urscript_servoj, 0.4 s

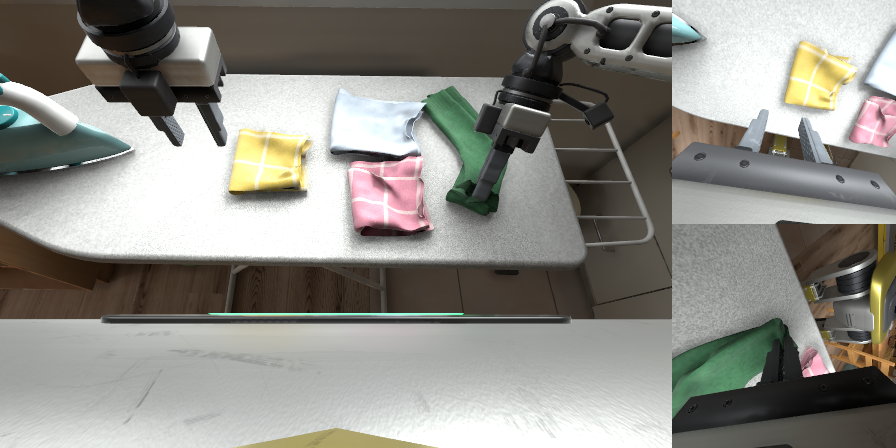R joints 75 49 -98 88 -65 91 -33, 340 -216 911, -61 23 -76, -71 27 65, 3. L joints 108 48 -112 123 95 -77 73, 360 169 1012, 0 0 -100, 0 -100 0, 43. Torso joints 475. Base. Head 0 66. Camera 100 0 1325, 41 0 -91, 0 -100 0
servoj([1.3015, 0.8477, -1.7100, 1.5428, -1.1270, 1.5891, -0.5739]) # right
rq_move(247) # right
servoj([1.8764, 0.8326, -1.9493, 2.1471, 1.6648, -1.3404, 1.2665]) # left
rq_move(155) # left
set_torso([0.475])
set_base([0.000, 0.000, 0.0000])
set_head([0.0004, 1.1502])

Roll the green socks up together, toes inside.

servoj([1.2936, 0.8299, -1.7104, 1.5065, -1.1119, 1.6075, -0.5875]) # right
rq_move(254) # right
set_base([0.000, 0.000, -0.0004])
